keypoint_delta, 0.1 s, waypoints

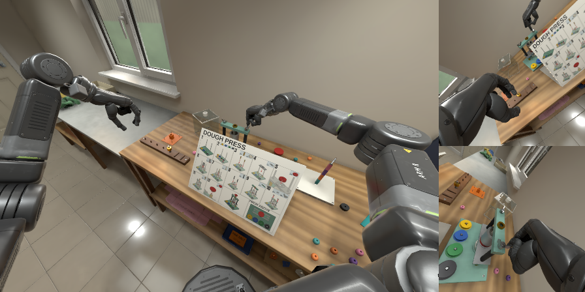R 153 426 618, -11 98 14, -62 -18 76, 0, tips 21 44 81, 17 51 126, 6 43 74, -10 40 66, -22 38 60. L -323 300 442, 0 100 0, -64 0 -77, 27, tips 15 -26 125, 24 -68 125, 6 -68 125, -10 -40 66, -21 -39 59. Base. Head -15 42. Camera 638, 0 68 74, 100 0 0

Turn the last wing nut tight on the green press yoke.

R501500501502500498502500498t500500499i500498499m500501500r500500500l500500500 L501500500497500495502500502t500500500i500499500m501500501r500500500l500500499 B500499500 E503500
